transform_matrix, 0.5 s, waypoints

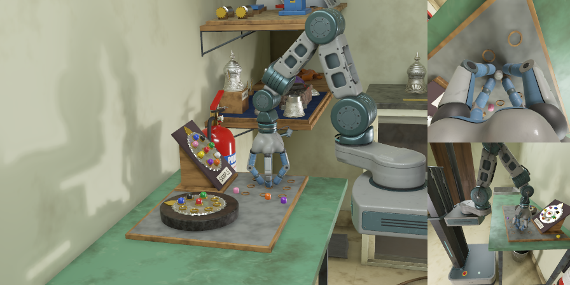R 461 -141 35, 0 0 -100, -22 98 0, 28, tips 0 -23 157, 24 0 158, 0 24 157, -23 0 157. Base. Camera 13 1668 688, 32 -91 -27, -95 -32 -5
matrix: -0.975 -0.222 0.001 0.461 -0.222 0.975 0.001 -0.141 -0.001 0.000 -1.000 0.035; gripper: 0.028; thumb: 0.000 -0.023 0.157; index: 0.024 0.000 0.158; middle: 0.000 0.024 0.157; ring: -0.023 0.000 0.157
base: 0.000 0.000 0.000

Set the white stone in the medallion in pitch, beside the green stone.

matrix: -0.981 -0.196 0.001 0.461 -0.196 0.981 0.001 -0.141 -0.001 0.000 -1.000 0.035; gripper: 0.015; thumb: 0.000 -0.016 0.157; index: 0.015 0.000 0.157; middle: 0.000 0.017 0.157; ring: -0.016 0.000 0.157
